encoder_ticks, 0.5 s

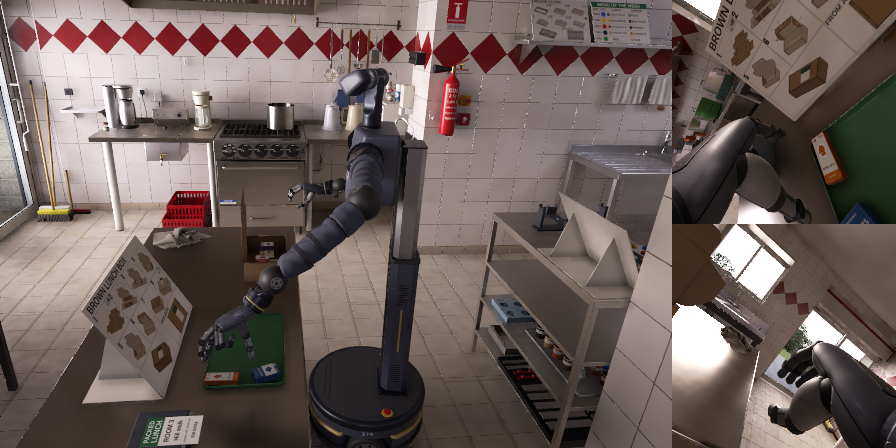R joints -52 32 14 132 -12 -3 43, 365 -304 1002, 66 11 -74, 73 12 67, 35, tips 15 22 124, 21 73 125, 4 72 125, -13 73 122, -28 75 109. L joints 49 91 -86 67 90 -12 -6, 408 775 978, 1 33 -95, -97 -23 -9, 96, tips 15 11 123, 24 -101 126, 7 -105 125, -10 -40 66, -21 -39 60. Torso joints 828. Base. Camera 127 1734 1740, 2 -92 -38, -100 -4 3
1457,2408,2211,3550,1913,2017,2538,35,15,22,124,21,73,125,4,72,125,-13,73,122,-28,75,109,2605,3086,1073,2810,3074,1912,1979,96,15,11,123,24,-101,126,7,-105,125,-10,-40,66,-21,-39,60,828,0,0,2048

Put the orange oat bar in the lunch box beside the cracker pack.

1458,2408,2211,3550,1913,2017,2538,36,15,22,124,21,73,125,4,72,125,-13,73,122,-28,75,109,2613,3041,1101,2690,3623,1771,1413,96,15,12,123,24,-106,124,6,-106,125,-10,-40,65,-21,-39,60,828,0,0,2048
